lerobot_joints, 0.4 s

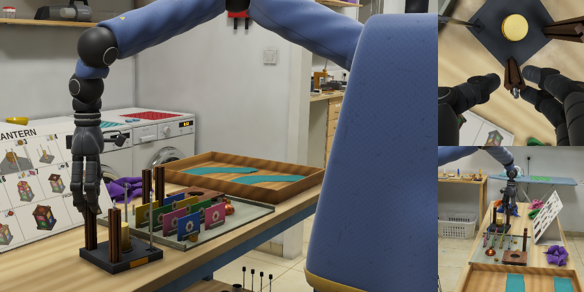R joints 116 2 -115 95 -63 26 57, 712 172 138, -3 2 -100, -58 81 3, 26, tips 0 -25 176, 15 24 178, -15 23 178. Torso joints 625. Camera -242 975 506, 58 -79 -19, -80 -59 2
{"j1.pos": 116.3, "j2.pos": 2.2, "j3.pos": -114.8, "j4.pos": 94.9, "j5.pos": -63.2, "j6.pos": 25.5, "j7.pos": 57.1, "grip.pos": 17, "thumb_x.pos": 0.0, "thumb_y.pos": -25.5, "thumb_z.pos": 176.1, "index_x.pos": 15.2, "index_y.pos": 23.5, "index_z.pos": 177.7, "middle_x.pos": -15.2, "middle_y.pos": 23.4, "middle_z.pos": 177.6, "t1.pos": 624.6}

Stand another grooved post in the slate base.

{"j1.pos": 117.1, "j2.pos": 2.4, "j3.pos": -114.3, "j4.pos": 94.8, "j5.pos": -63.8, "j6.pos": 26.5, "j7.pos": 56.9, "grip.pos": 19, "thumb_x.pos": 0.0, "thumb_y.pos": -26.7, "thumb_z.pos": 176.0, "index_x.pos": 15.2, "index_y.pos": 24.6, "index_z.pos": 177.7, "middle_x.pos": -15.2, "middle_y.pos": 24.7, "middle_z.pos": 177.6, "t1.pos": 624.7}
